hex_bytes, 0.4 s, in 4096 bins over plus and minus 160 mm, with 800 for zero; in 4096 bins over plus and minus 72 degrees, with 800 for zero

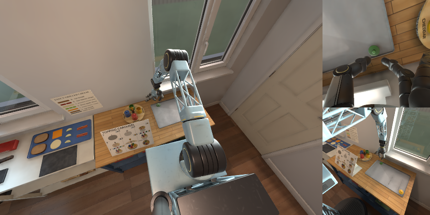R -48 1029 807, 0 100 -1, -100 0 3, 27, tips 0 -26 176, 30 123 159, 0 24 178, -30 123 159. Base. Camera 1168, 0 83 56, 100 0 0

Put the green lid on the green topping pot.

7B17A49947FE7FD82FD22800800800800800800800800800800800800800800800
